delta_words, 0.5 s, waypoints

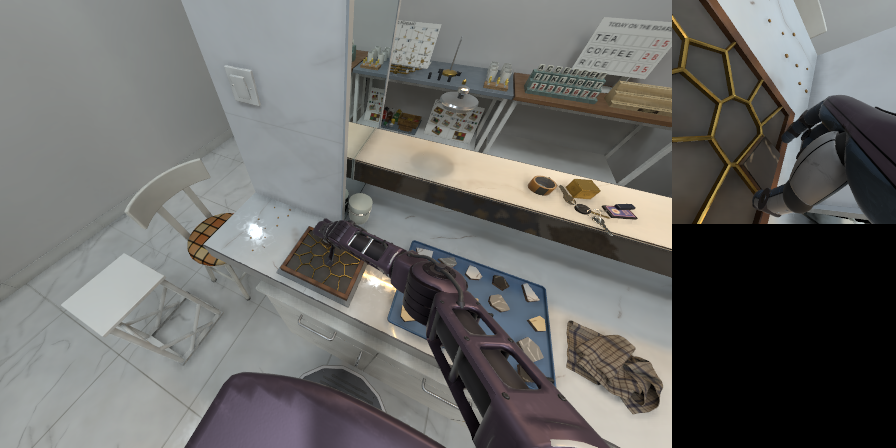R -30 638 437, 21 92 32, -81 -2 58, 35, tips 12 7 105, 13 72 106, 5 37 59, -8 34 52, -18 33 47. Base. Camera 687, 0 79 62, 100 0 0

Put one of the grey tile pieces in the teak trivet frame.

R right 199 up 19 near 14 tipnear 5 cw 15 tipleft 6 open 5t500497500i500503500m500500503r500500503l500500503
